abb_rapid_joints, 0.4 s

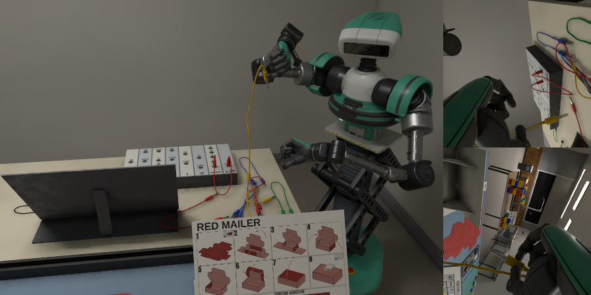R joints 100 25 -51 96 53 -75 -36, 595 -28 530, 87 -21 -44, 23 97 1, 1, tips 18 35 107, 18 57 109, 6 45 63, -10 43 56, -22 42 51. L joints 43 32 -29 99 94 -62 -119, 554 30 217, 72 -54 -44, 60 80 0, 18, tips 17 -24 107, 17 -70 108, 6 -44 74, -10 -40 66, -21 -39 59. Torso joints 263. Base. Camera 1446 847 924, -54 -69 -48, -79 61 0
T_ROB_R: MoveAbsJ [99.6,25.3,-51.5,95.7,52.6,-74.7,-36.3], vmax, fine, tool0;
T_ROB_R: g_MoveTo 1.2;
T_ROB_R: Set_thumb [18.1,34.6,106.5];
T_ROB_R: Set_index [18.3,56.8,108.8];
T_ROB_R: Set_middle [6.4,44.9,62.8];
T_ROB_R: Set_ring [-10.2,42.9,55.5];
T_ROB_R: Set_little [-22.2,42.0,50.6];
T_ROB_L: MoveAbsJ [43.1,32.1,-29.3,99.4,94.4,-62.3,-118.9], vmax, fine, tool0;
T_ROB_L: g_MoveTo 17.9;
T_ROB_L: Set_thumb [16.9,-24.0,106.6];
T_ROB_L: Set_index [16.8,-69.9,108.0];
T_ROB_L: Set_middle [6.3,-43.9,74.3];
T_ROB_L: Set_ring [-10.1,-40.2,66.0];
T_ROB_L: Set_little [-21.5,-39.0,59.5];
Set_torso [262.6];
Set_base [0.0,0.0,0.0];

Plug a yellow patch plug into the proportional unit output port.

T_ROB_R: g_MoveTo 0.0;
T_ROB_R: Set_thumb [18.6,52.5,94.7];
T_ROB_R: Set_index [22.5,38.7,96.6];
T_ROB_R: Set_middle [6.4,44.9,62.9];
T_ROB_R: Set_ring [-10.3,43.1,55.1];
T_ROB_R: Set_little [-21.8,42.0,50.7];
T_ROB_L: MoveAbsJ [42.3,31.4,-32.0,102.6,83.6,-54.2,-108.7], vmax, fine, tool0;
T_ROB_L: g_MoveTo 26.9;
T_ROB_L: Set_thumb [15.9,-18.0,106.6];
T_ROB_L: Set_index [15.8,-75.9,108.0];
T_ROB_L: Set_middle [6.3,-43.9,74.2];
T_ROB_L: Set_ring [-10.1,-40.9,66.0];
T_ROB_L: Set_little [-21.2,-39.0,59.6];
Set_base [0.0,0.1,0.0];
